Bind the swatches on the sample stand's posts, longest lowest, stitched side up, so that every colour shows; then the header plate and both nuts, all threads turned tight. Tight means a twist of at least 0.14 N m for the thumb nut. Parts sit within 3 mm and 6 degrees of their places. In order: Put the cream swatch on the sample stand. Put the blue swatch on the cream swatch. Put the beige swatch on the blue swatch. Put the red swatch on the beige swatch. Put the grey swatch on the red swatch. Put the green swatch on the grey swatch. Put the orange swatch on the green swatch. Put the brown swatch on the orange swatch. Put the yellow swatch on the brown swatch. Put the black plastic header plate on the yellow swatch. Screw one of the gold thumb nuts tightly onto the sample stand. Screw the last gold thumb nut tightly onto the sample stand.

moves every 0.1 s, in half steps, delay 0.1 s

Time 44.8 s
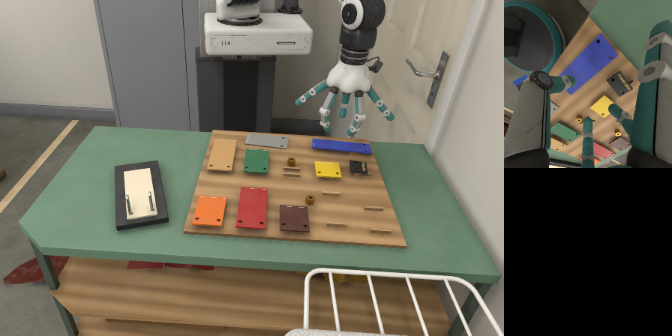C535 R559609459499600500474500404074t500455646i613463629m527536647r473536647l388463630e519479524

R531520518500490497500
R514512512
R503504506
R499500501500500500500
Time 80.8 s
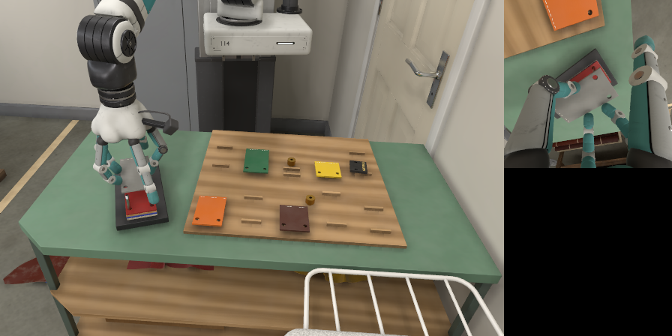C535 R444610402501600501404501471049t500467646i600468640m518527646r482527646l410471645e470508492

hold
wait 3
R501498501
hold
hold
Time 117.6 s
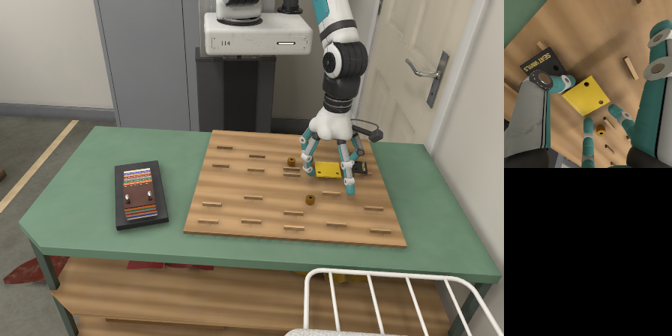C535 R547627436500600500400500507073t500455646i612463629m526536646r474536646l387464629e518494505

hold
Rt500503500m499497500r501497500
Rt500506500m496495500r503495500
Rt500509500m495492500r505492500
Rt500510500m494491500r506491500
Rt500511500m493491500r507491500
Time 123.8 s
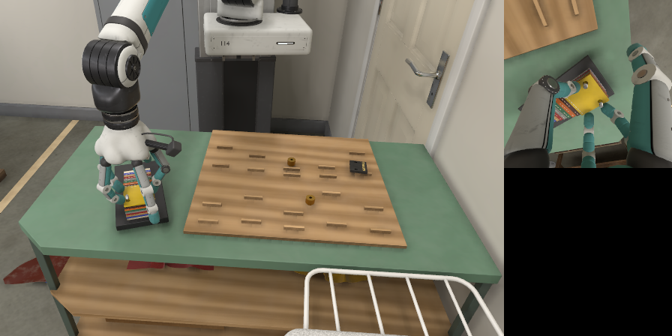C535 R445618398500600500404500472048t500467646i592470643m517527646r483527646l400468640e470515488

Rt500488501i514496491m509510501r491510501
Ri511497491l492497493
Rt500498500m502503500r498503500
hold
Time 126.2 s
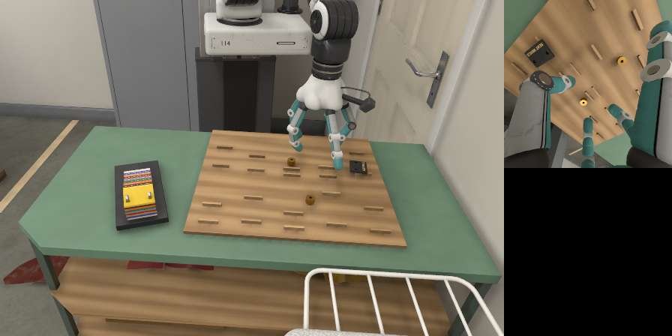C535 R540607432499600500401499511073t500455646i613464629m526536646r474536646l394466635e511486510

R602518541500512500500
R587526533500508497500
R566530526500506497500
R541524519
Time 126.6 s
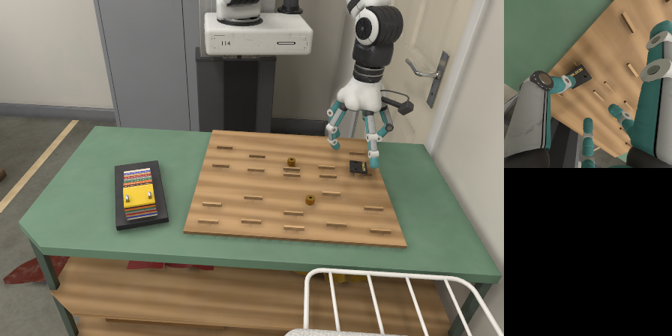C535 R562612439499600500402499519073t500455646i613464629m526536646r474536646l394466635e521488512

R522514512499504499500
R508506506
hold
hold
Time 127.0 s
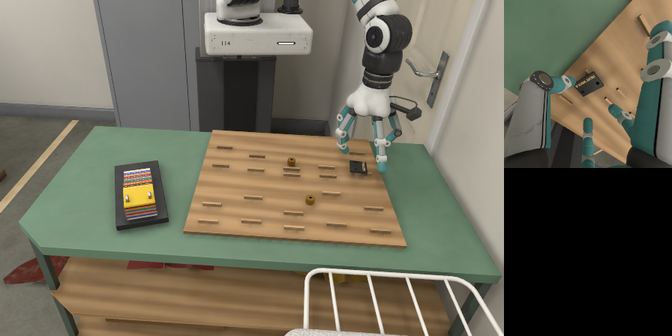C535 R567615441500600500402500522073t500455646i613464629m526536646r474536646l394466635e525490511

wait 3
R496498501
hold
R496496501
hold
hold
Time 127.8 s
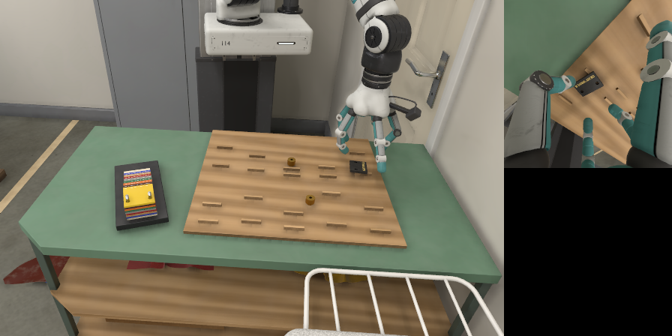C535 R567615441500600500402500522073t500455646i613464629m526536646r474536646l394466635e525490511

R499508501496500498500t500503500m498497500r502497500l493498494
R497516503489500500500t500505500m496495500r504495500
R498520504483500500500m497496500r503496500
R498520504479500498500t500505500m497496500r503496500
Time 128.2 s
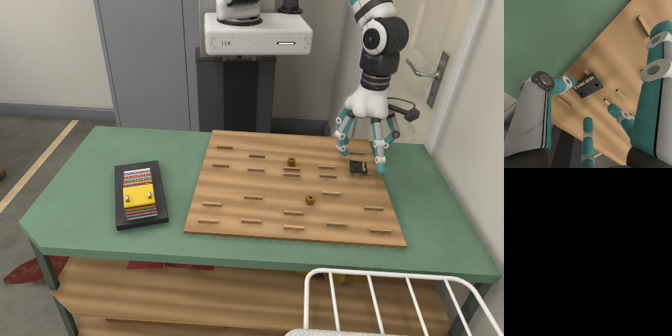C535 R566617441500600496402501522068t500458646i613464629m525534646r475534646l390465632e525490512

R498522504482500498500t500505500m497496500r503496500l499499499
R498522504490500498500t500501500m500499500r500499500
R499522501t500504499i498500501m498497499r502497499l501500501
R497522500t500501500i500499500m499499500r500499500l500500499
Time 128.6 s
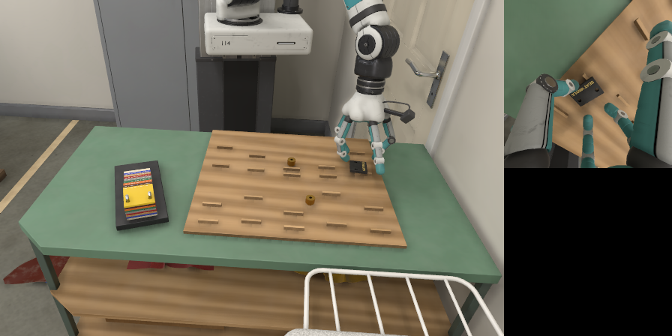C535 R567622441501599484402504522057t500463646i613464629m522530646r478530646l387463629e526489513

R496518501t500501500i501500500r501499500
R497514503t500504499i498501502m498497499r502497499l501500501
Rt500500501i500501500m500499500r500500501l498499498
R499502501t500501500m499499500r501500500l497499497
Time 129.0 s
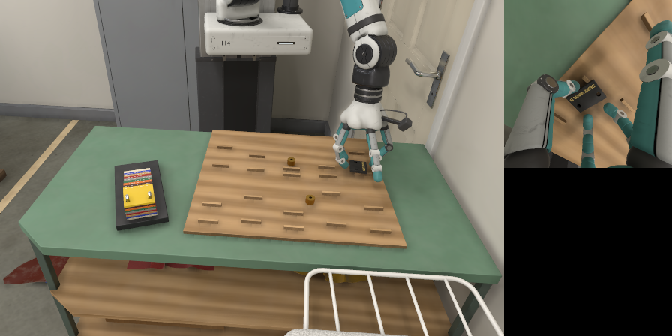C535 R566627441501599484402504522054t500466646i612464630m520528646r479528646l390464632e527492511

R499498501t500498501i502499498m501501501r500501501l497499497
Ri501499499l497499497
Rt500501500m499499500r500499500
Rt500505500m497496500r503496500
Rt500509500m495494500r505493500
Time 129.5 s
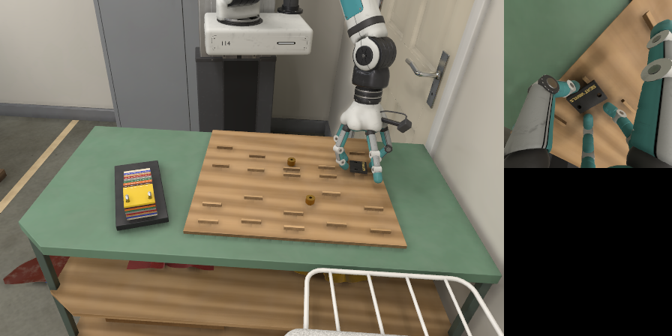C535 R567627441501599484402504522053t500465647i613463629m520528647r480528647l389464631e527492511

Rt500510500m494492500r506491500l498500498
Rt500511500m493491500r507491500
Rt500504500r505493500
Rt500502498i499500501m499498498r501498498l498499498
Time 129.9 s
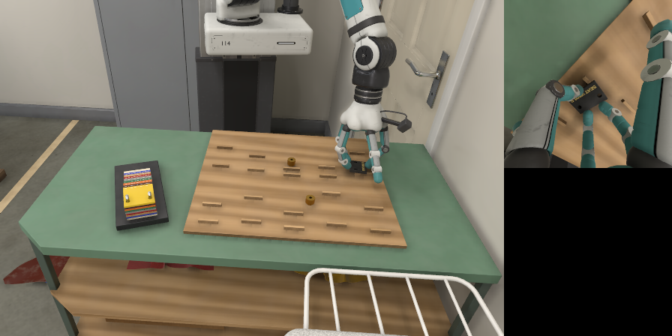C535 R567627441501599484402504522035t500475647i613463629m515521647r485521648l389464631e527492511

Rt500508496i495502505m496494496r504493496l501500500
R499498501i494502505m496494496r504493496l503501503
R499480501t500510497i494502505m495493497r505492497l505502504
R494458500t500511495i494502505m496492496r505492496l505501504
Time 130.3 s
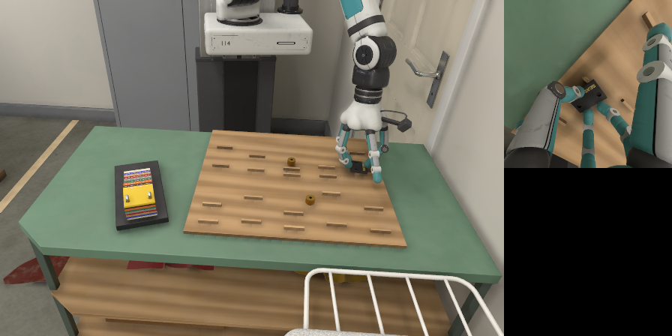C535 R567627441501599484402504522031t500477647i609464632m513520646r487520647l392465634e527492511

R478426494499498501500t500511495i494502505m496492497l505501503
R456406486499494501500i494502505m497492497l506502504
R427418473501484501500i494502504
R403444462504470504500i497501502l506502504
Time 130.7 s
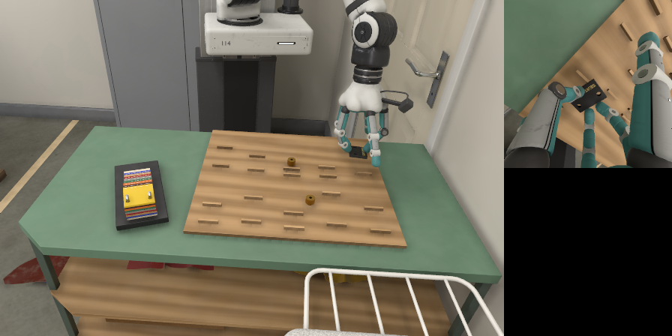C535 R562612440501599483402504519029t500477647i602467638m511519646r489519647l399467639e521484517

R391470455505458509500l506502504
R384488453505448509500i497501502
R381498453505442509500
R381498453504442507500
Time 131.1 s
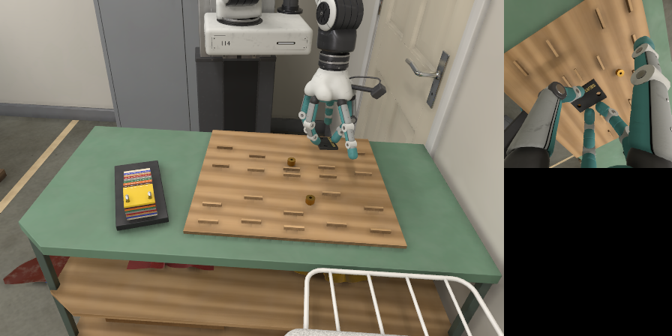C535 R539605430501599487401499489029t500477647i599468641m511519646r489519646l405469643e510482516

R382498455504442507500
R382498455504440507500
R382498455504440507500
R382498455504440507500
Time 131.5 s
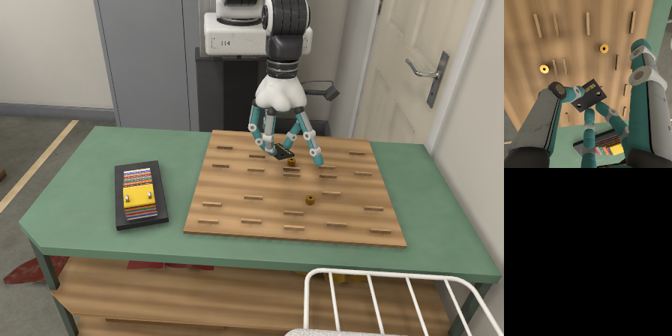C535 R512605420501600491416496446029t500477647i596469642m511519646r489519646l406469644e500485509

R382498455504440507500
R382498455504440504500
R382498455504438504500
R382500455504436504500
